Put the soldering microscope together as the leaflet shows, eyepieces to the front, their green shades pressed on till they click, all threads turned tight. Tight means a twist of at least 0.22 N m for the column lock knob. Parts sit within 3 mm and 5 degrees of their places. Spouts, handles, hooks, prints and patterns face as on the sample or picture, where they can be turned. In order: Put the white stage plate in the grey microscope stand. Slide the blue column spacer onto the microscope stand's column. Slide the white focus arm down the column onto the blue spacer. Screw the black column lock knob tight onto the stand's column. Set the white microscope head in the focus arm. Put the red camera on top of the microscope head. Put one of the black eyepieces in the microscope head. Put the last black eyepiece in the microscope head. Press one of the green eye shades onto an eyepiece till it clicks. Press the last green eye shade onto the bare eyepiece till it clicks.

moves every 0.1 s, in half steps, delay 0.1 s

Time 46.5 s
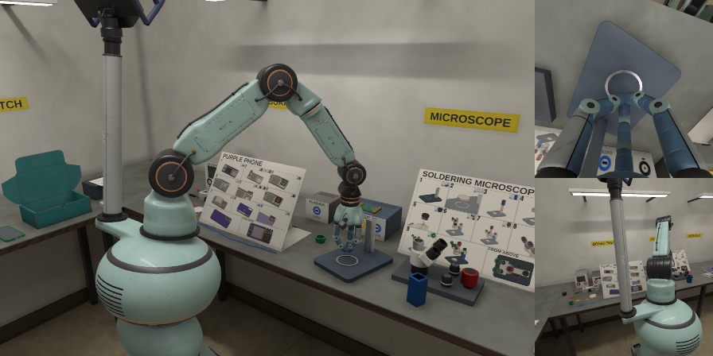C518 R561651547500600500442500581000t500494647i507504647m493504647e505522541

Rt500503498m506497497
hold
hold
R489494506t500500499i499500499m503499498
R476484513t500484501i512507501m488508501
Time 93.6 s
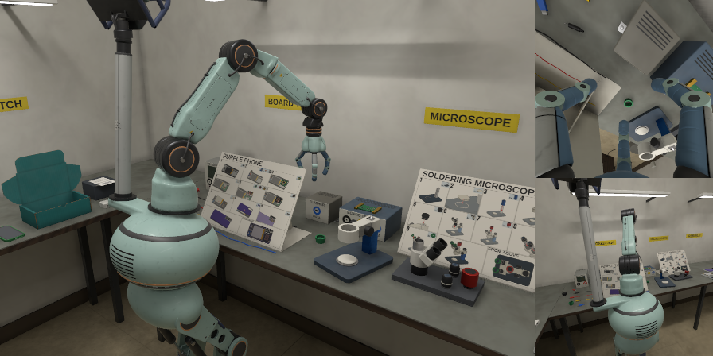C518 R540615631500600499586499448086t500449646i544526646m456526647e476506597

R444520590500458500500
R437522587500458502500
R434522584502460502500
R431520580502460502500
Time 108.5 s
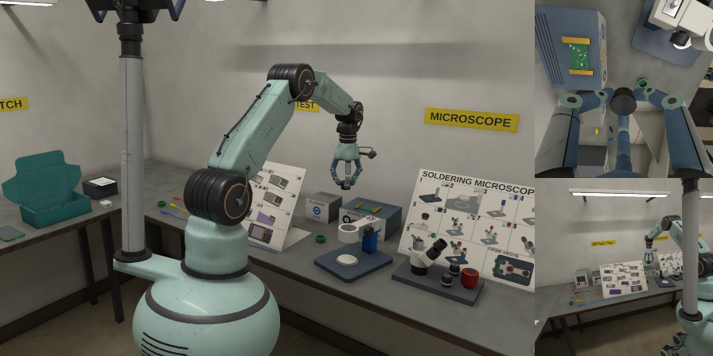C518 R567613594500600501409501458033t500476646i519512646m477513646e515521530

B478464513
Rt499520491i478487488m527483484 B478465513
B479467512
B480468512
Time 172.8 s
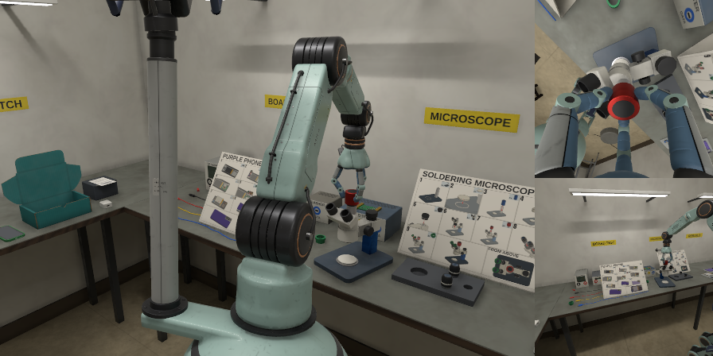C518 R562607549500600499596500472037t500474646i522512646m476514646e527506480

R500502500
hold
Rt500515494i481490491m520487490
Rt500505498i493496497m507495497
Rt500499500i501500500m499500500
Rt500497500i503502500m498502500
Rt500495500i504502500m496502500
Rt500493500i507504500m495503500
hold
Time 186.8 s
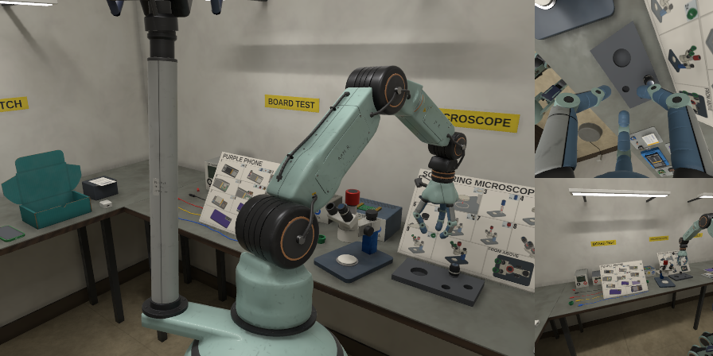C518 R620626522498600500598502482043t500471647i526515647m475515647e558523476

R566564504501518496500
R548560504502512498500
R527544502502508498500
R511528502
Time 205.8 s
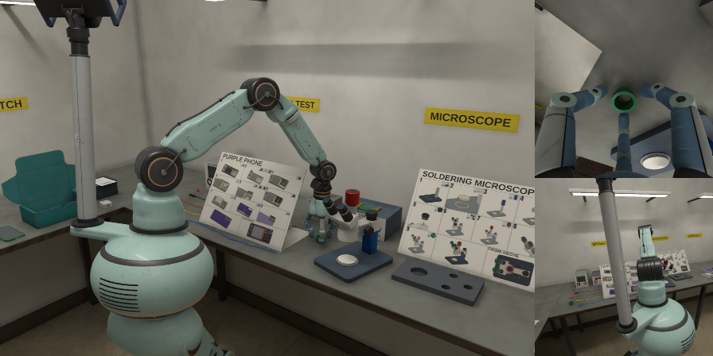C518 R545662590499600500583501444052t500466647i529517646m471517647e492533571

hold
Rt500506500i496498500m505497500
hold
Rt500506500i496498500
Rt500506500i496497500m505497500
Rt500506500i496497500m505497500
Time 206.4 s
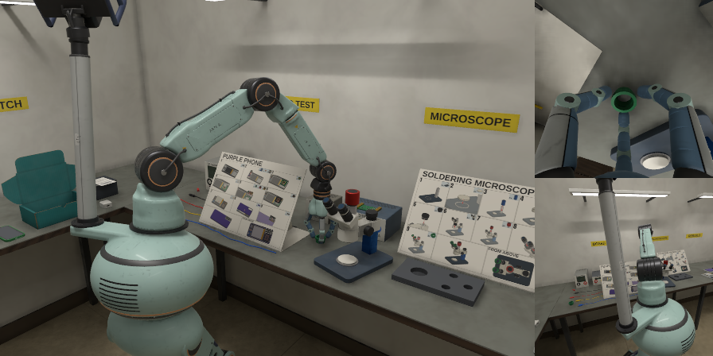C518 R545662590500600500583501445041t500473647i525515646m475514647e492533571

Rt500506500m505497500
Rt500501499i496498500m501499499
Rt500502499i499500500m502498499
Rt500517492i481489490m520488489
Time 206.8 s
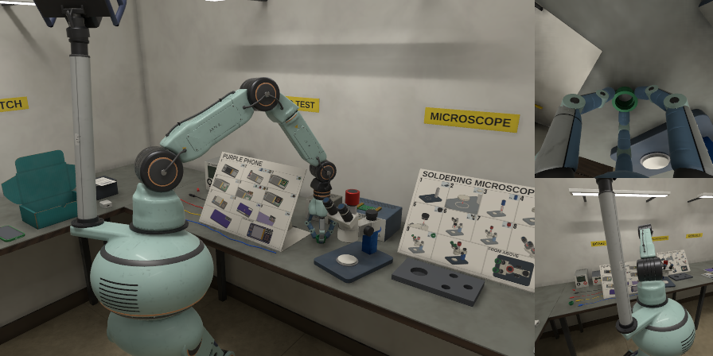C518 R545662590500600500583501445034t500477647i523513647m478513647e492533571

Rt500530483i466481476m536479475
Rt500529484i467480476m535479475
hold
Ri468481478
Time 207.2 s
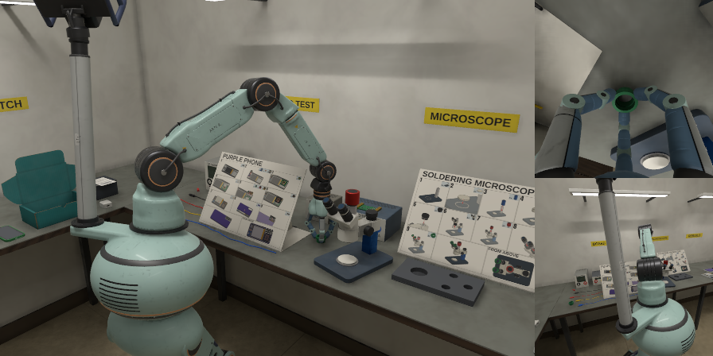C518 R545662590500600500583501445030t500479646i521512645m480513646e492533571

hold
hold
R500486500
R501468496500502500500
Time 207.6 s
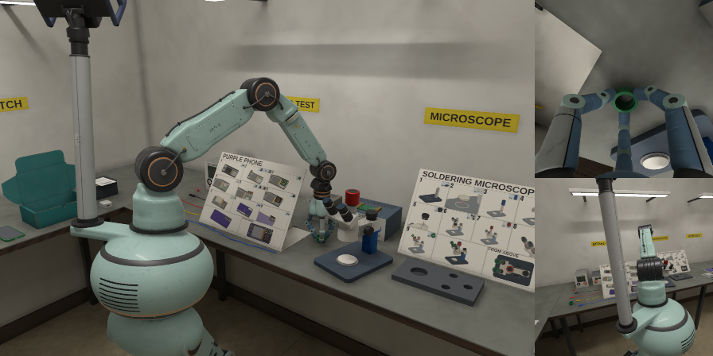C518 R545662590499600500583501445030t500479646i521512645m480513646e492533571

R504444483500512500500
R506424470500524500500
R506408460500538500500
R500402455498548500500t500529483i465480475m535478473
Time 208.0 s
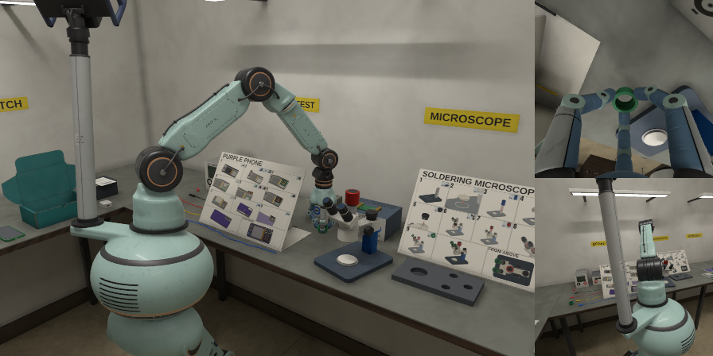C518 R546648586500600501576501434030t500479646i521512645m480513646e489525568

R494400452498552500500t500532480i462478470m539476468
R487400450502554498500t500535477i459477465m542474463
R481404449509552492500t500537475i458476462m543474460
R474408446513552485500
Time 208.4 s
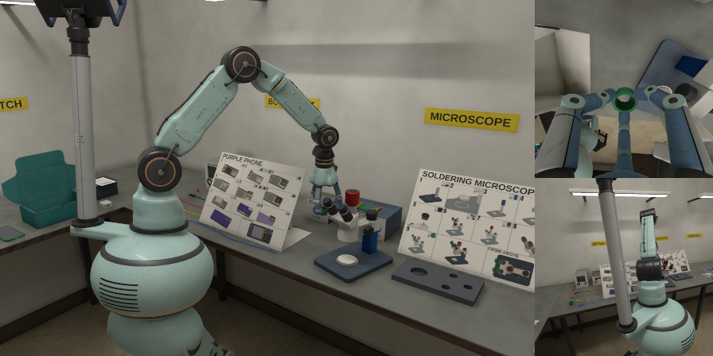C518 R545626575502600502545501411030t500479646i520512645m480512646e479511560

R471410441517552482500t500535478i460477466m541475464
R474412436520552481500t500535477i459477465m542475463
R477416431523552483500i460477466m541475464
R480422425525552484500i459476465m542474463
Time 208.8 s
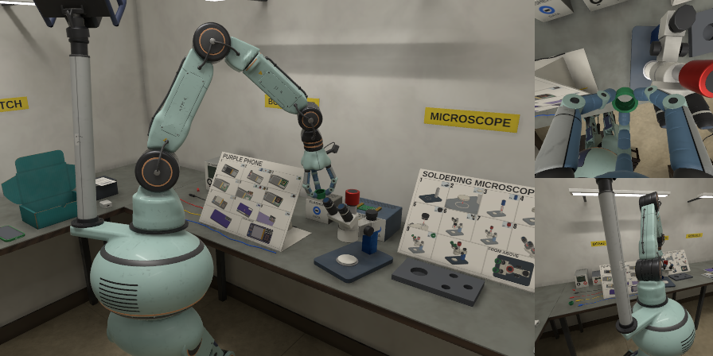C518 R539607562518598513508511401030t500479646i520512645m480512646e461496550

R488432415530550485500t500536475i458475462m543474460
R494448405530548487500
R507474400532548489500
R517498400533546491500
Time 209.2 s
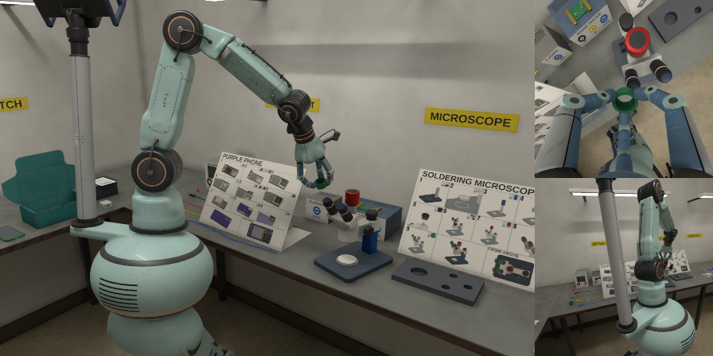C518 R538593544535590524474534410029t500480645i521512645m480513646e445489542

R525522419527536492500
R529536443521526493500
R524536470513514495500
R517524492t500532481i462478470m539475468
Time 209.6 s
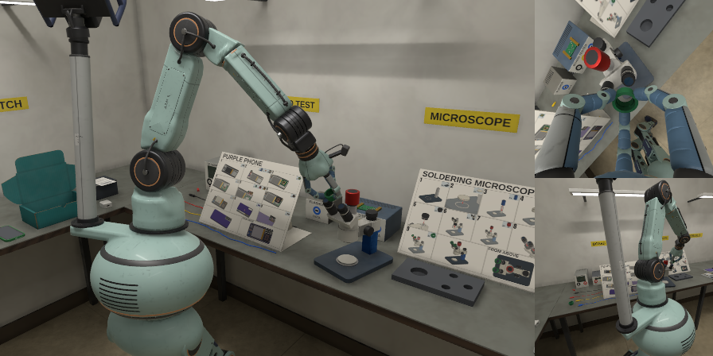C518 R544598528546583532456552427029t500480645i521512645m480513646e452490535

R508512500t500526485i467481477m533478475
Rt500526486m533478476
hold
hold
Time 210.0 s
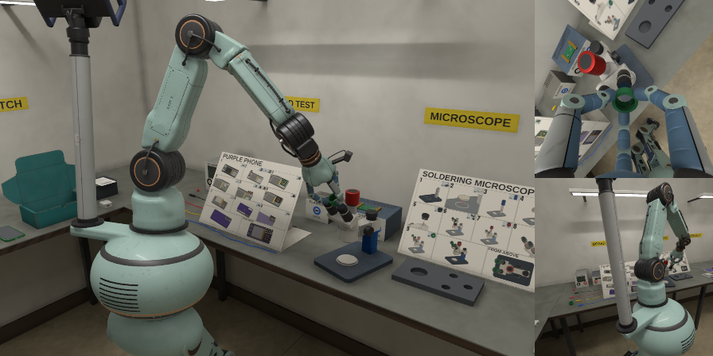C518 R545600528547582532456553428030t500479646i520512645m479512646e456492534

hold
R507506505
R514514507502500500500
R518518508
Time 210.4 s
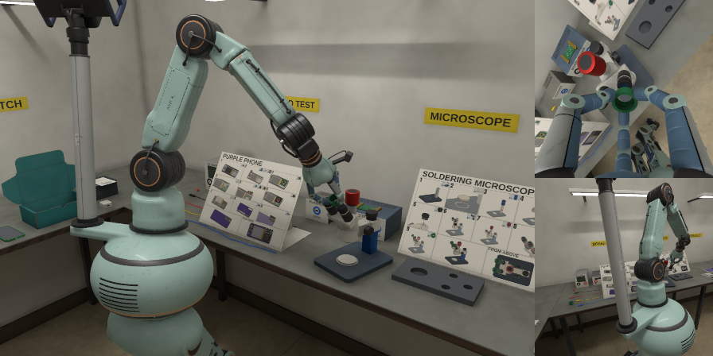C518 R547601529547582532456554428030t500479646i520512645m479512646e458492534

R518520506
R514520507
R510516508t500527485m534480476
R510514508500500498500
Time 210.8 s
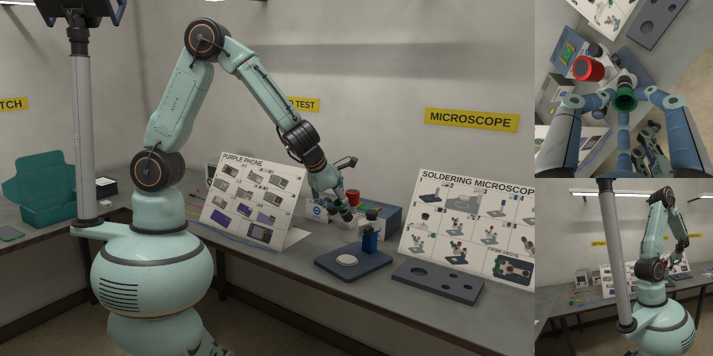C518 R550605530547582533456554428030t500479646i520512645m479512646e461494533

R508514507
R508518510t500530482i464479473m538478471
R513524514t500534479i461477468m540476466
R513526514t500537475i458475463m543474461
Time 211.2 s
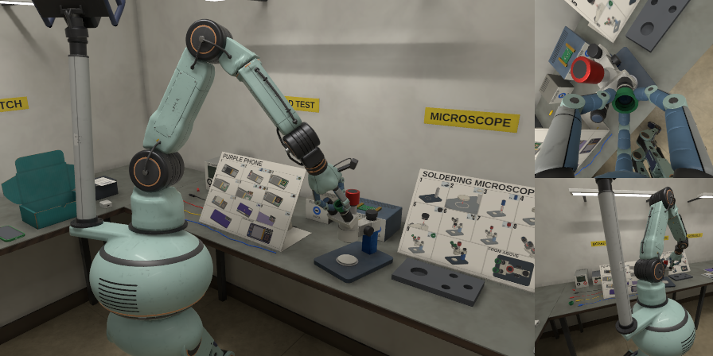C518 R551606530548581532456554428030t500479645i521512645m480513645e463495533

R514526515
R514526515
hold
hold
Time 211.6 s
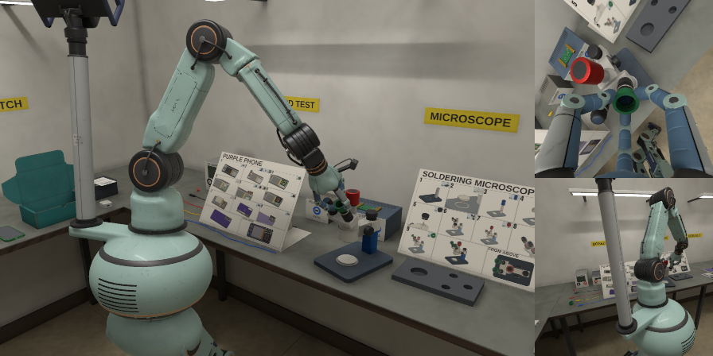C518 R551607531549581532456555428029t500480645i522511645m482514644e463495533

R508520510
R506514507
R503506503
R498498500500498502500
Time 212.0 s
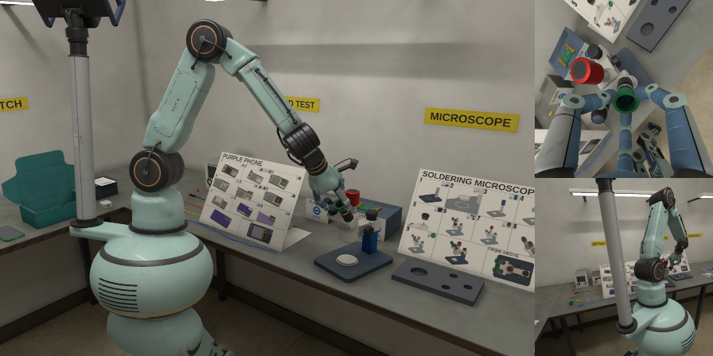C518 R551606531549581532456554428029t500480645i523511645m482514644e463495533

R496494499
R495492497
R495492495t500532480i460479470m537475469
Rt500527485i465482477m532478477
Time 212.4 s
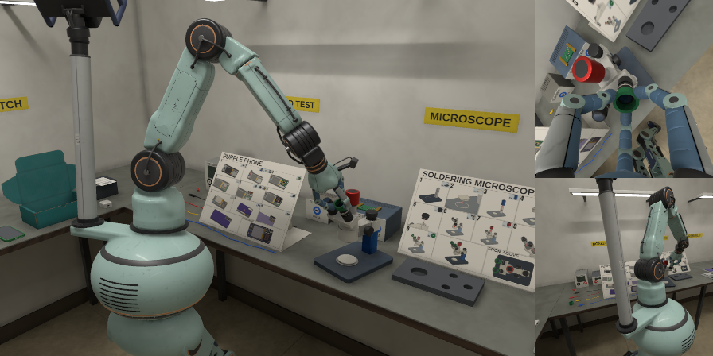C518 R550605530548582533457554428029t500480645i523511645m482514645e462494533

Rm531478477
Ri466482477
hold
hold
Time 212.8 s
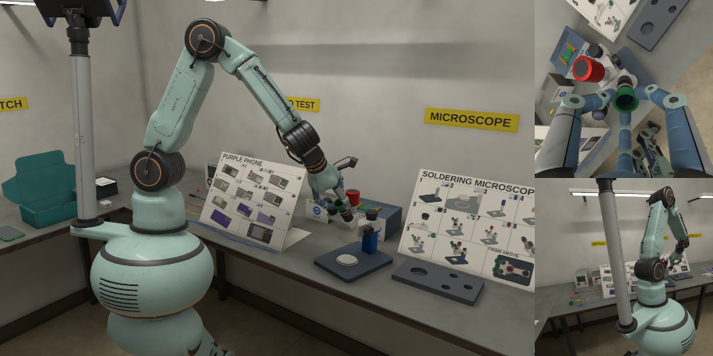C518 R550605530548582533457554428030t500479645i522511646m481514645e461494533

R500502502
R503504503
R505506503
R504506501
hold
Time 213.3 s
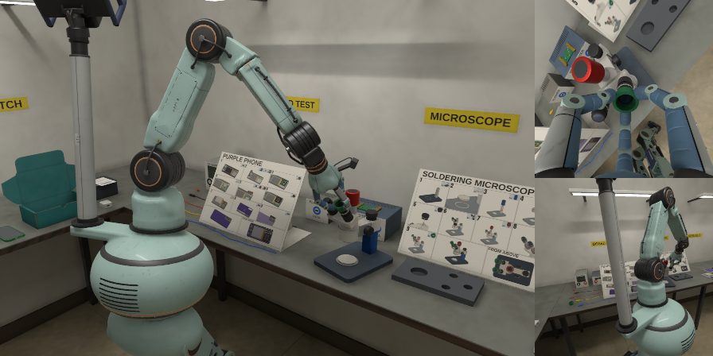C518 R551606530548582533457554428030t500479645i522511646m481514645e463495533

Rt500527485i467481478m533479476
hold
hold
hold
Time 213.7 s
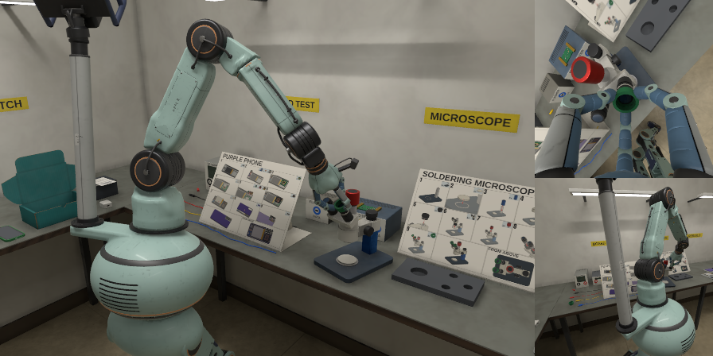C518 R551606530548582533457554428030t500479645i523511646m482514645e463495533

R500502502
hold
Rt500529483i464480475m534478473
Rt500532480i461479470m537476468
Rt500535477i458477465m540474463
Rt500536475i456476462m541473460
Rt500529483i464480475m534478474
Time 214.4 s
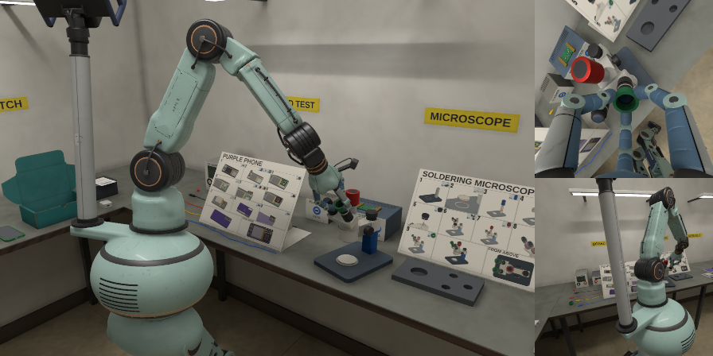C518 R551606530548582533457554428030t500480645i523511645m482514645e463495533

Rt500510496i486493494m513491494
Rt500499500i500501500m499500500
Rt500497500i502502500m497501500
Rt500495500i503502500m496502500
Rt500490500i505505500m492502500
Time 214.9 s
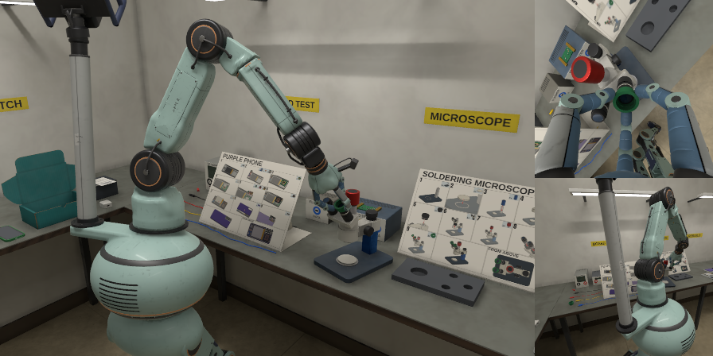C518 R550606530548582533457554428035t500477646i525512646m480516645e463495533

Rt500491501i505505501m492501501
Rt500494501i501503501m494500501
hold
hold
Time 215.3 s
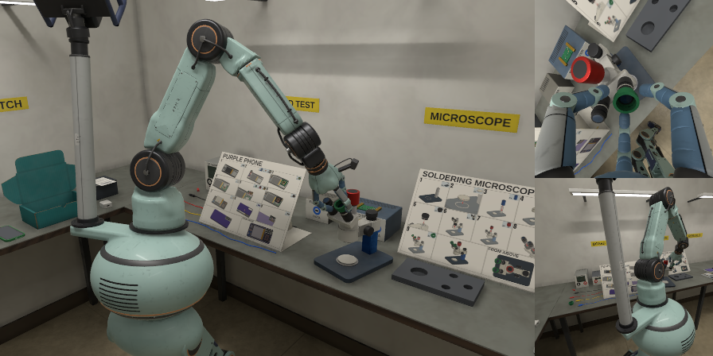C518 R551606530548582533457554428050t500468646i529517647m473517646e463495533

R495490497t500499500i501500500m498500500
R484478493
R468466495498498502500t500499500
R452460504495496505500
